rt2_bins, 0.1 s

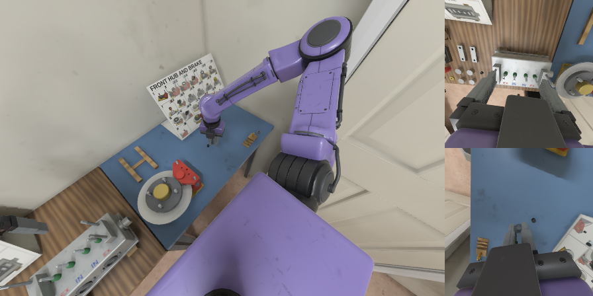R 415 -317 101, 0 -1 -100, 85 53 0, 14. L 448 286 245, 0 0 -100, 0 -100 0, 94. Base. Head -46 56. Camera 99 -51 659, 39 -40 -83, -72 -70 0

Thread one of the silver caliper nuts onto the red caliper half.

0 131 145 132 128 128 164 234 128 128 128 128 128 128 0 128 128 128 128 128
